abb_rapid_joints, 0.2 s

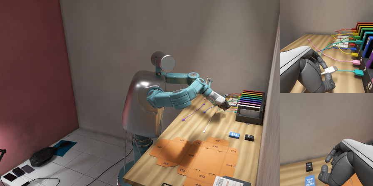R joints 146 62 -113 134 -119 87 -36, 549 -273 218, 54 31 -79, 49 -87 0, 3, tips 18 34 106, 18 60 108, 6 44 74. L joints 106 -1 -106 71 -123 110 2, 646 81 48, 61 10 -79, 15 -99 0, 5, tips 18 -31 106, 18 -59 107, 7 -44 67. Torso joints 154. Base. Camera 148 -1600 804, -9 94 -34, 100 8 -5
T_ROB_R: MoveAbsJ [146.4,62.2,-113.5,134.3,-119.4,87.2,-35.8], vmax, fine, tool0;
T_ROB_R: g_MoveTo 3.0;
T_ROB_R: Set_thumb [17.8,33.9,106.1];
T_ROB_R: Set_index [18.1,59.9,107.8];
T_ROB_R: Set_middle [6.3,43.8,73.7];
T_ROB_L: MoveAbsJ [106.1,-1.5,-105.7,71.0,-123.1,109.7,2.0], vmax, fine, tool0;
T_ROB_L: g_MoveTo 5.4;
T_ROB_L: Set_thumb [17.7,-31.3,106.1];
T_ROB_L: Set_index [18.2,-59.2,107.3];
T_ROB_L: Set_middle [6.6,-44.1,67.3];
Set_torso [153.7];
Set_base [0.0,0.0,0.0];

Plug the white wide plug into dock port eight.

T_ROB_R: MoveAbsJ [146.5,62.2,-113.4,134.4,-119.2,87.3,-35.8], vmax, fine, tool0;
T_ROB_R: g_MoveTo 3.3;
T_ROB_R: Set_index [18.5,60.4,107.6];
T_ROB_R: Set_middle [6.4,44.1,73.4];
T_ROB_L: MoveAbsJ [108.9,5.0,-108.2,82.8,-128.1,100.6,-4.6], vmax, fine, tool0;
T_ROB_L: g_MoveTo 3.7;
T_ROB_L: Set_thumb [17.4,-31.7,105.7];
T_ROB_L: Set_index [18.5,-57.5,105.7];
T_ROB_L: Set_middle [6.6,-44.3,67.2];
Set_base [0.2,0.0,0.0];
